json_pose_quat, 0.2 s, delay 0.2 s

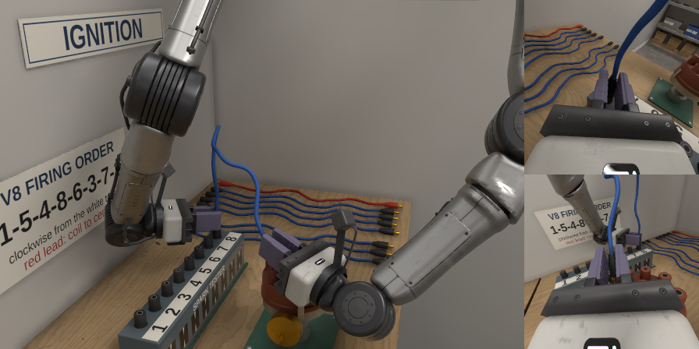R -197 128 188, 48 85 23, 87 -50 0, 15. L -9 292 127, 51 -86 -9, -86 -51 0, 14. Base. Camera -857 -17 560, 91 22 -35, 24 -97 0
{"right": {"position": [-0.197, 0.128, 0.188], "rotation": [0.392, -0.537, -0.313, -0.679], "gripper": 0.015}, "left": {"position": [-0.009, 0.292, 0.127], "rotation": [0.336, 0.642, -0.365, 0.584], "gripper": 0.014}, "base": [0.000, 0.000, 0.000]}

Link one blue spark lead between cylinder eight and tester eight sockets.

{"right": {"position": [-0.202, 0.118, 0.184], "rotation": [0.399, -0.530, -0.310, -0.681], "gripper": 0.000}, "left": {"position": [-0.010, 0.292, 0.126], "gripper": 0.000}}
